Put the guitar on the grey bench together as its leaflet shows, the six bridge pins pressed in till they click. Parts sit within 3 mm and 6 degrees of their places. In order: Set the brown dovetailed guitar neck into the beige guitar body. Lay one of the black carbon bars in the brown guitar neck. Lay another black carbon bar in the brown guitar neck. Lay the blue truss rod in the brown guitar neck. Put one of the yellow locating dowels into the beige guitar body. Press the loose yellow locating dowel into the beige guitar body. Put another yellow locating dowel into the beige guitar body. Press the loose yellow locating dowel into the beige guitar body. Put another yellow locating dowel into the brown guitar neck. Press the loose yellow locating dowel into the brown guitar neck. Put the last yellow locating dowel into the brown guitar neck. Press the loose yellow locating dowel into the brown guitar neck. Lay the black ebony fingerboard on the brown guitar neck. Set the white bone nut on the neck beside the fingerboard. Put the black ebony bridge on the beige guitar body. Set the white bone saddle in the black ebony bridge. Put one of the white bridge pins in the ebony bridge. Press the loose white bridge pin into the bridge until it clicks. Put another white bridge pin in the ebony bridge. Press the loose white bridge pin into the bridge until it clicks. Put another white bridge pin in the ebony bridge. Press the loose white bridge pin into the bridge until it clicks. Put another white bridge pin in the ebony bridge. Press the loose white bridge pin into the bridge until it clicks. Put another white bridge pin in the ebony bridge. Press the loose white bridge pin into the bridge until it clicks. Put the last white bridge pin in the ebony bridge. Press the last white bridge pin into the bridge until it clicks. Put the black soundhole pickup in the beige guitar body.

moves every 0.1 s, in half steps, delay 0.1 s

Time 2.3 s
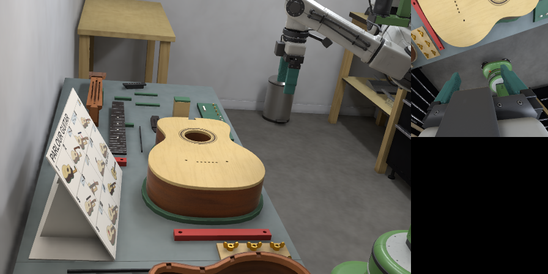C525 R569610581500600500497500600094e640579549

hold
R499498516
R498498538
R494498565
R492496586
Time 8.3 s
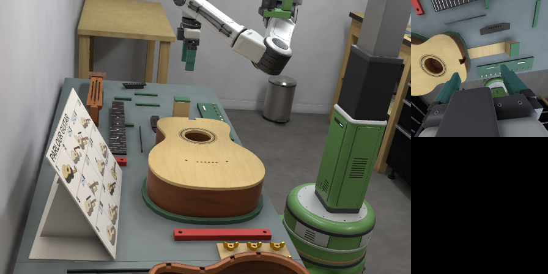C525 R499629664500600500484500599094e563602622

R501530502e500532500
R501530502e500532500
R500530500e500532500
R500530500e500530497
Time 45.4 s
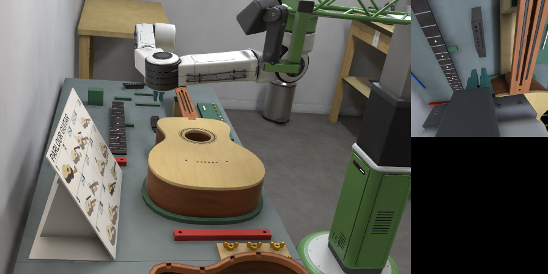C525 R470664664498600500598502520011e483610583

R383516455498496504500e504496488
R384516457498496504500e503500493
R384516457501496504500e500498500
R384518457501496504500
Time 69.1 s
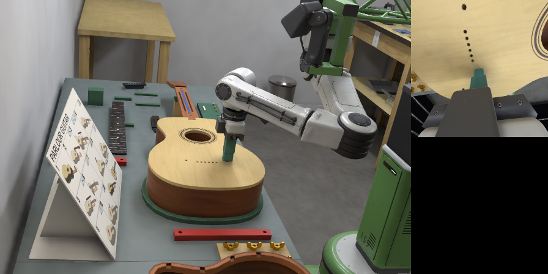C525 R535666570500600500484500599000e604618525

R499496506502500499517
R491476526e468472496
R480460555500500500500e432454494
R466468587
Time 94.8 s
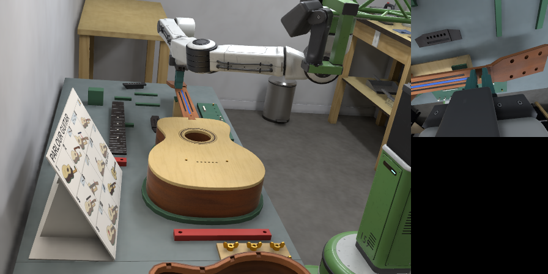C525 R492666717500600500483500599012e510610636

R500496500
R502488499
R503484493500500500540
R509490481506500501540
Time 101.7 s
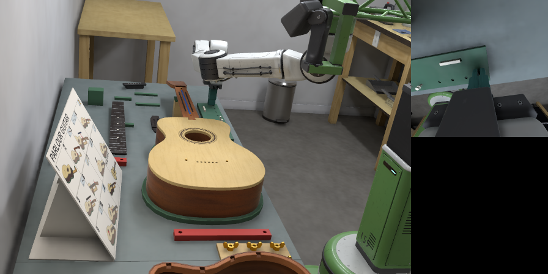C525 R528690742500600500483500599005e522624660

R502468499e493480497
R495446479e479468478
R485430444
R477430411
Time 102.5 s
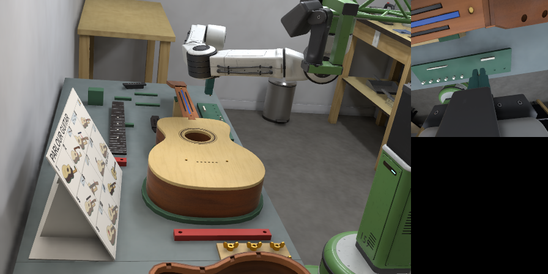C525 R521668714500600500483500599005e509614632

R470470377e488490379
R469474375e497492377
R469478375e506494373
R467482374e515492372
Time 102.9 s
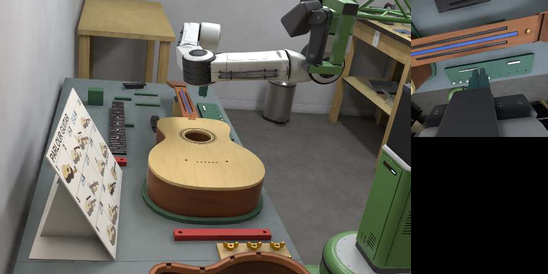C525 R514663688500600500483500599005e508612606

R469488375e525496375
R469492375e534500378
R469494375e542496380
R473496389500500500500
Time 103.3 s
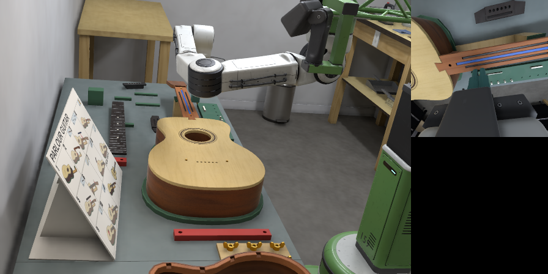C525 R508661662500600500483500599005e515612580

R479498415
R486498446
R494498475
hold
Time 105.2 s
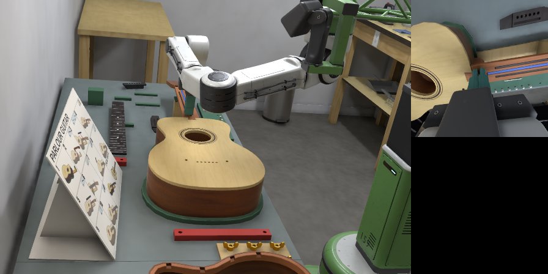C525 R505666649500600500483500599005e522615569

R498506501
hold
R501506502
hold
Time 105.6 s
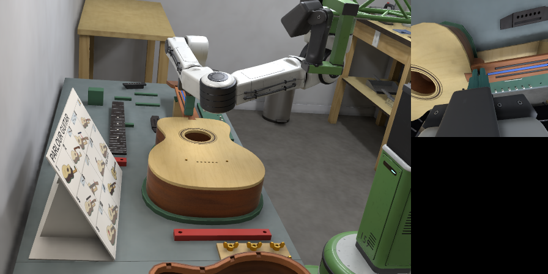C525 R505666649500600500483500599005e522616569

R502506499
R502508499
hold
hold
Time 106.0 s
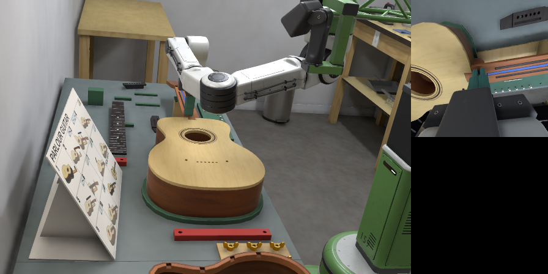C525 R505666649500600500483500599005e522616569

hold
R500500500
hold
hold
hold
R500500500500500500510
R500500500500500500508
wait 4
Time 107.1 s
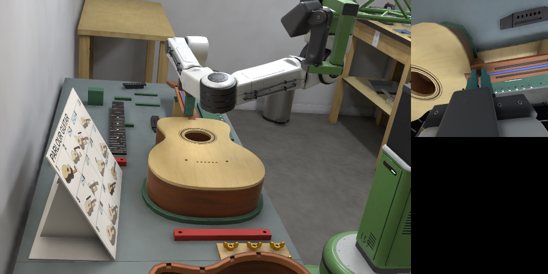C525 R505667649500600500483500599013e522616569

R503496500
R511488502
R515482504500500500488
R511488502
hold
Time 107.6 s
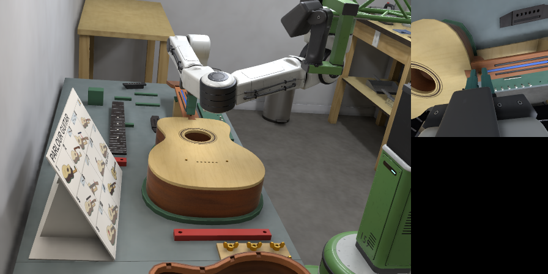C525 R507664650500600500483500599013e522615569

hold
hold
hold
R500502500
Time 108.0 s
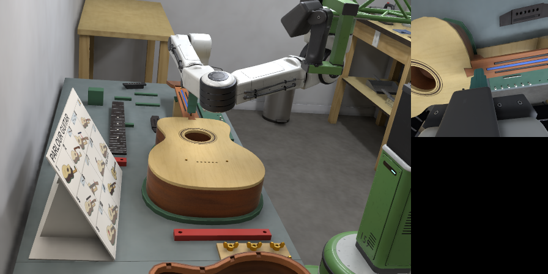C525 R507664649500600500483500599000e522615569

R501508502
R501514502
R500518500
R502522499
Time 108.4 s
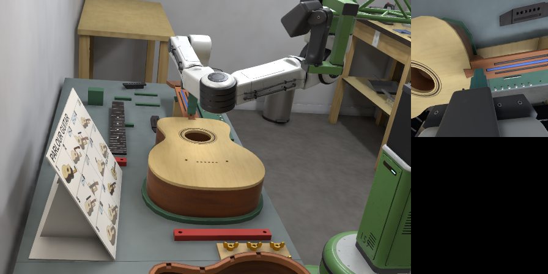C525 R507665650500600500483500599000e522616569

R502526499
R502526499
hold
hold
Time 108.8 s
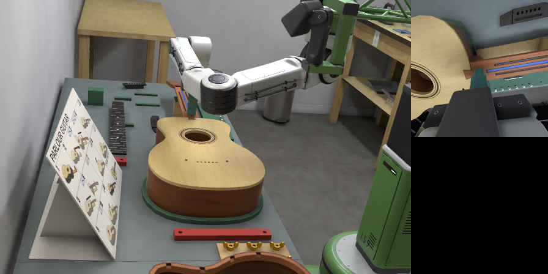C525 R507666650499600501483499599000e522617569

hold
R502512499
R498496501499502498540
R482474503499510498540
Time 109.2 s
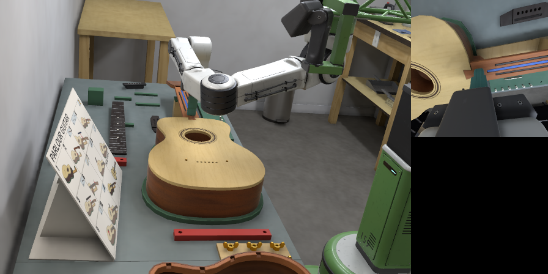C525 R507666649500600500483500599000e522617569

R460456509500522500540e485464513
R432466514500546500540e478458525
R409486517500566500540
R401502519500570500540
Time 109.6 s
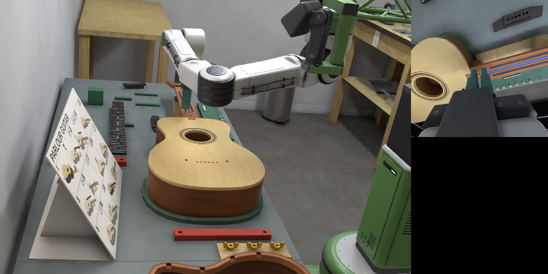C525 R496660652500600500507500600020e518610574

R402512520501566502540
R402530520501564502532
R399548520501568502500e477506558
R395558520498572501500e478510567
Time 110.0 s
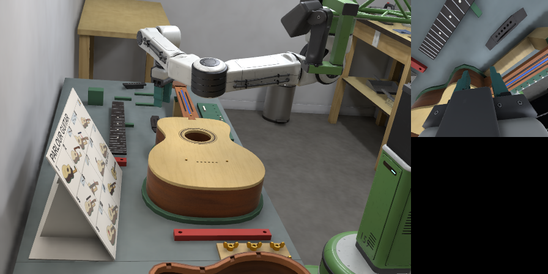C525 R475664656501600500553499585056e513610585

R392558520500576503500e476514581
R393560522501574502500e479514588
R396558519501570502500
R412550518500560503500
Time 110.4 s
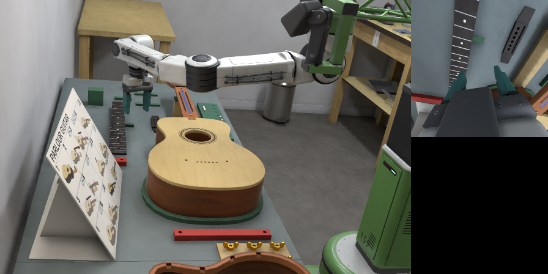C525 R453677660501600500589499546066e509613603

R432538514500546503500
R459522507500528503500
hold
hold
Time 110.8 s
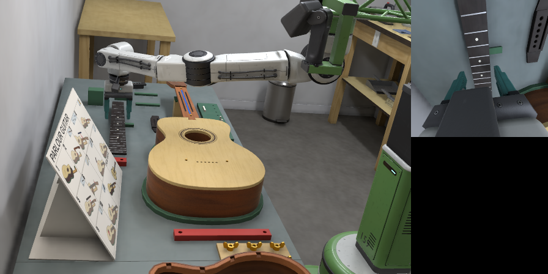C525 R441683662501600500598499519066e508614616

hold
hold
hold
hold
R500512500
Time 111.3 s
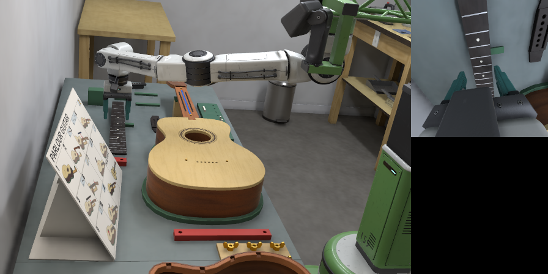C525 R441683662500600500598500519066e508614616

R502526499
R502538499
R500542497
R502536499
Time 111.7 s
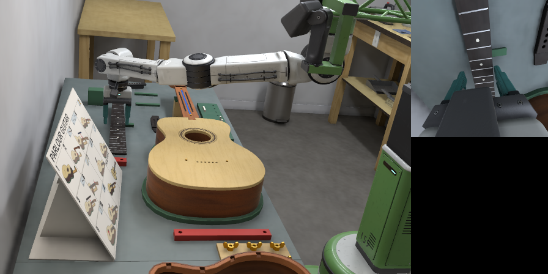C525 R441690662500600500598500519066e509618617

R502524499
R502528499
R502530499
R502530499
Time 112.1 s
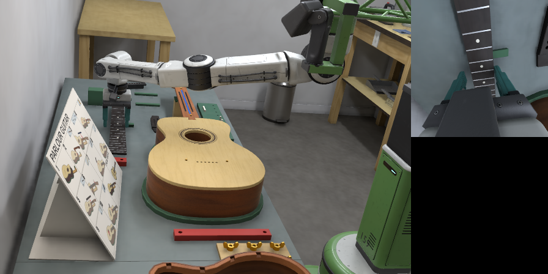C525 R441691662501600502598498519066e509618618

hold
hold
R502520499
R502510499
R503500500498502504500
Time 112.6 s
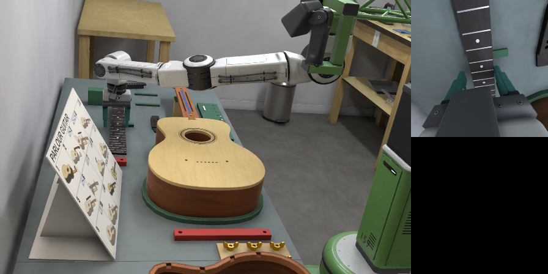C525 R441691662502600502598498519065e509619618

R503494505501502504500
R506496508503504505500
R505498511507506503500
R504508509506504501500
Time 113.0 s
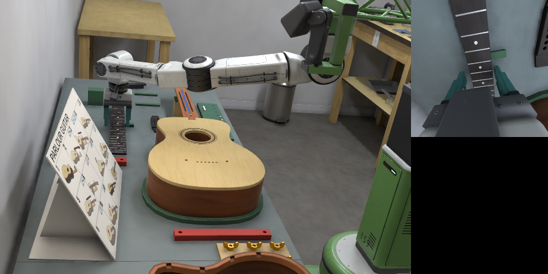C525 R442690663500600503599500517066e509619614

R501510504
R500508500
hold
hold
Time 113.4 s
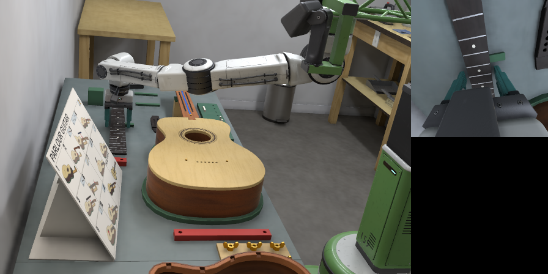C525 R442692664500600505599500516066e509620614

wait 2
R500500500500500500460
R500502500500500500460
R503500500500500500460
R503500500
hold
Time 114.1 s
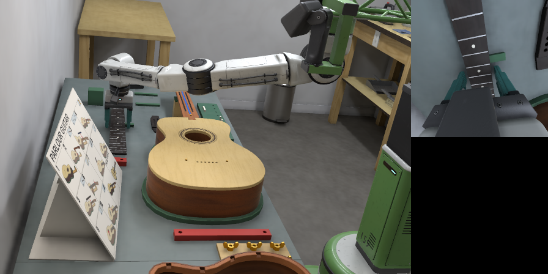C525 R442692664499600505599500516061e509620614

R500500500500500500460
R500500500500500500460
R500500500500500500490
R500496500500500500490
R500486500500500500490
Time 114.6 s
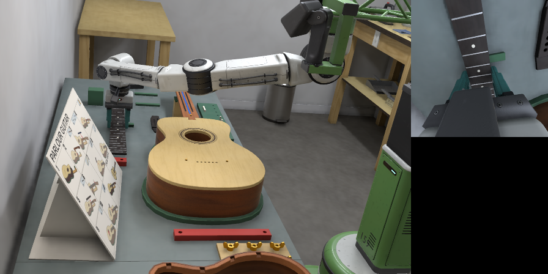C525 R442692664500600505599500516052e509621614

R503466500e498476484
R522434499
R543406499
R562396498497500500500
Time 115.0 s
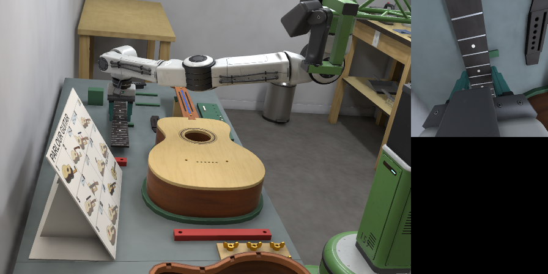C525 R447680664499600505599500516052e509614606

R573398500e502450437
R585410499
R595428499496500498500
R608456500
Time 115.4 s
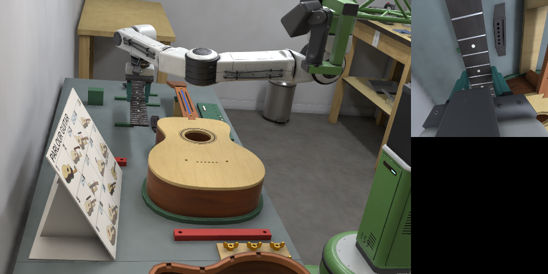C525 R464662664499600503599501516052e510606593

R615482500496498498500e512492458
R599496499496498498500
R575498499
R540498498
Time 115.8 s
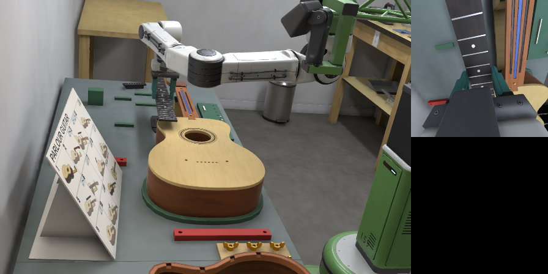C525 R484660663499600500598501517052e512605586

R514498500499500498500
hold
hold
hold
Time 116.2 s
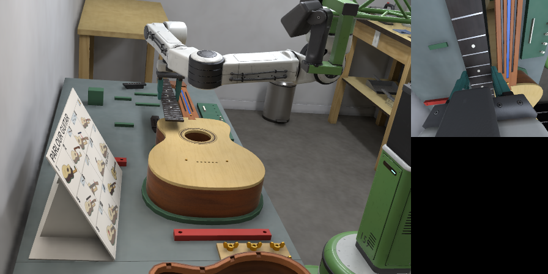C525 R485660663500600500598500517052e512606586

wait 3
R517500507
R536504516
R554508525
R564510528
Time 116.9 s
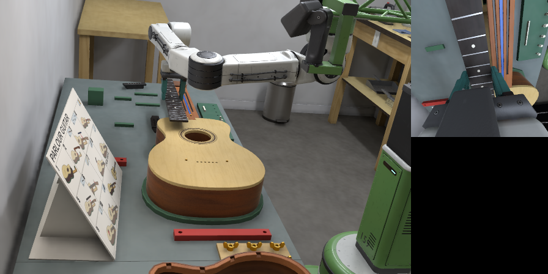C525 R492661666500600500598500517052e512607586

R559510525e496506515
R545512519e496504512
R529514514
R519516509
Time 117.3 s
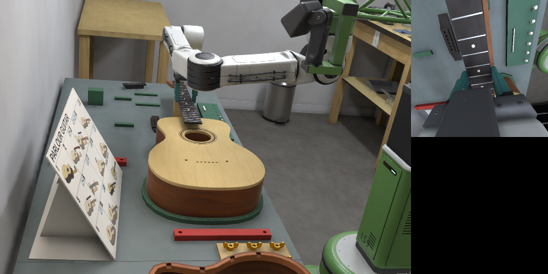C525 R502664671500600500598500517052e512609589

R510514503
R506512501
R503510500
R500510500
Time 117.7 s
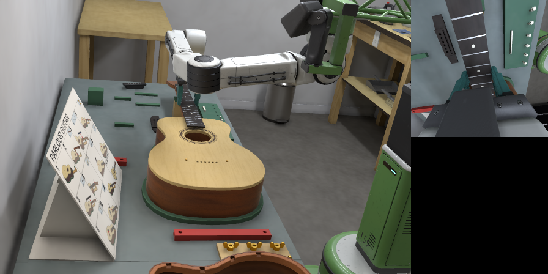C525 R503667671500600500598500517052e512611589

R500508500
R500504500
R500504500
hold
hold
R500502500
R500500500500500500511
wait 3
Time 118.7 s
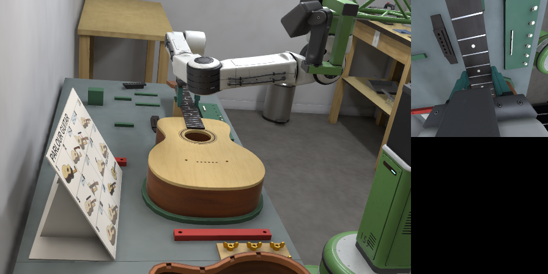C525 R503667671500600500598500517052e512611589

hold
hold
hold
hold
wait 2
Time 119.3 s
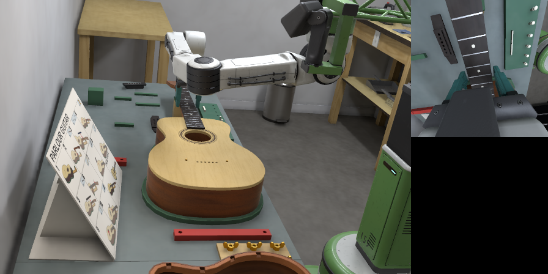C525 R503668671500600500598500517063e512611589

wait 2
R500478500
R503458508500500500460
R516460547500500500460e485474548
R530476591500500500460e477480592
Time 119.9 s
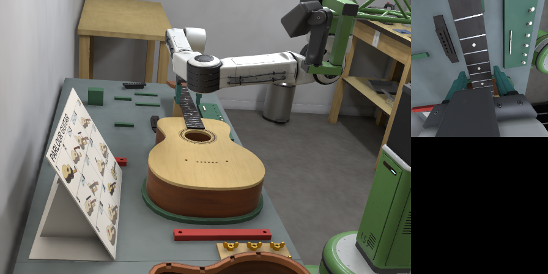C525 R503662673500600500598500517063e510608593

R538488617e477488614
R540496623500502500463e485494621
R541498625
R541500625
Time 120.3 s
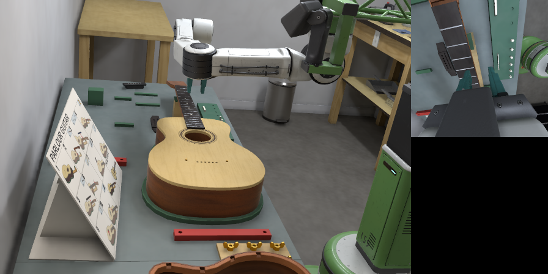C525 R511660697500600499599500517031e507606618

R541506625
R540518619e520504615
R532556590e522522587
R517590556e520542552
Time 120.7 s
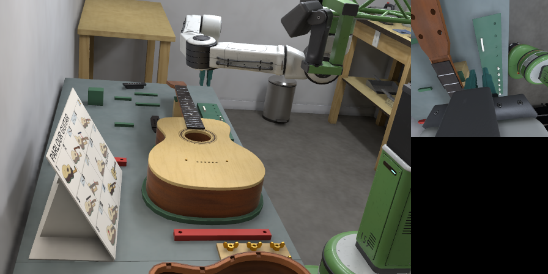C525 R520663722501600499599500516017e511608642

R507596524
R503574508
R500540500
R499514498
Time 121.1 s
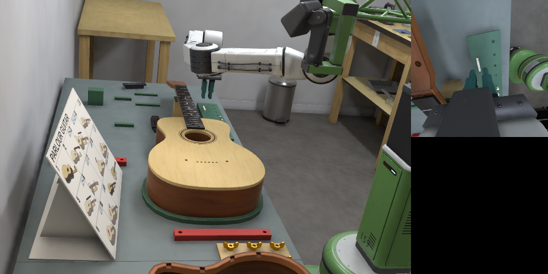C525 R522680727501600499599500516017e513617645

hold
hold
R500498500
R500506500
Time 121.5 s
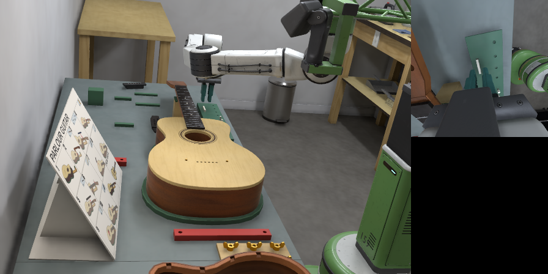C525 R521681727500600500599500516017e513617645

R497518500
R497530500
R497536500
R499532498
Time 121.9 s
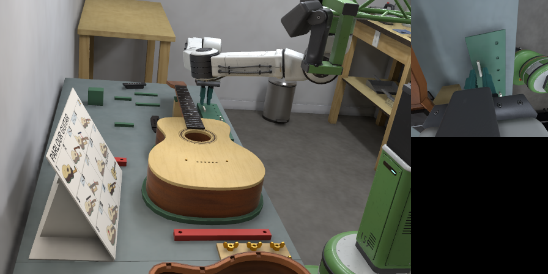C525 R521686727500600499599500516017e514620645

R497522500501502502500
hold
R500502500
hold
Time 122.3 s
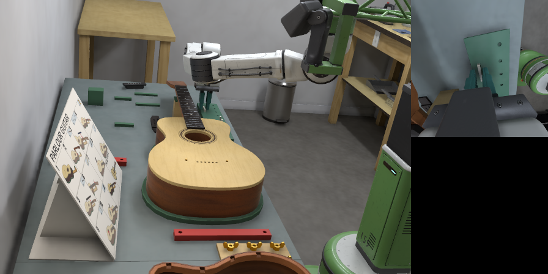C525 R521689727500600500599500516017e514622645

hold
R502500499500498500483
hold
hold
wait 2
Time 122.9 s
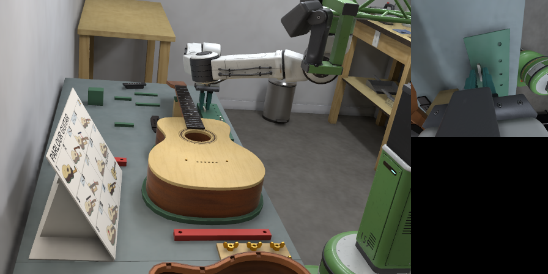C525 R521690727500600500599500516011e514622645

hold
hold
hold
R500490500
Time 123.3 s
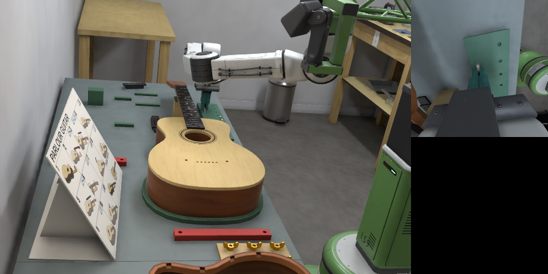C525 R521689727500600500599500516005e514622645

R500474500
R494444499500492500500e492466499
R484414499500476500500e488450496
R474396498500458500500e487442492
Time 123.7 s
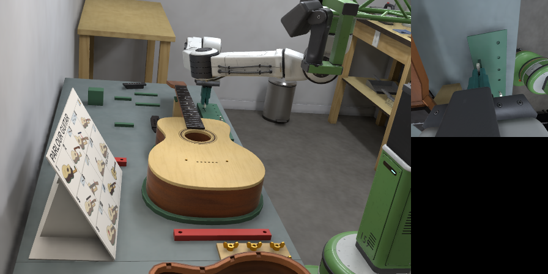C525 R519679726500600500597500524005e513615644

R468398496500444500500
R463418492499434498500
R461446493499430498500
R457470494500428500500
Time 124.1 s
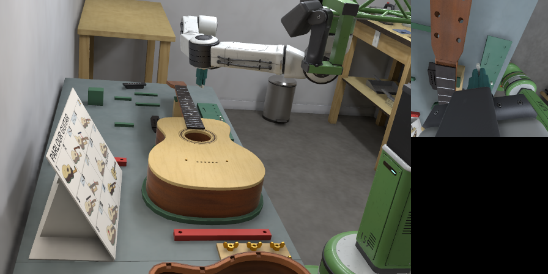C525 R512662725501600500577500564005e511608643

R454486493501428502500e497486495
R455494492500428500500
R458496493500428500500
R462498495500430500500
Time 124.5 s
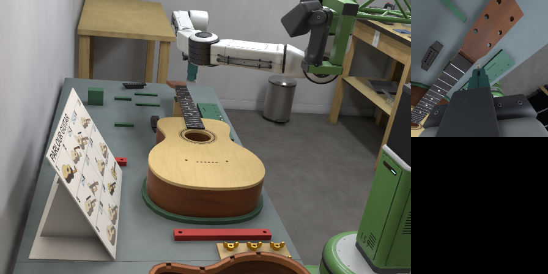C525 R502659724500600500534500594005e511606642

R461498493500430500500
R464496494500436500500
R472496495500450503500e499490498
R482498498500468503500
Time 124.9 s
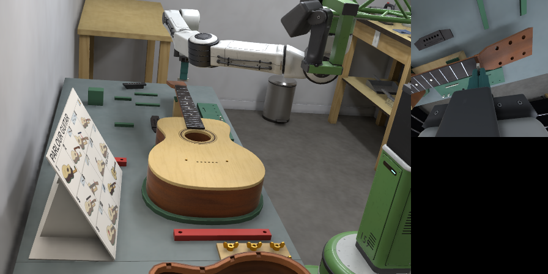C525 R495659723500600500490500599005e511606642

R492498499500486500500
hold
hold
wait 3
R502512499499500506500
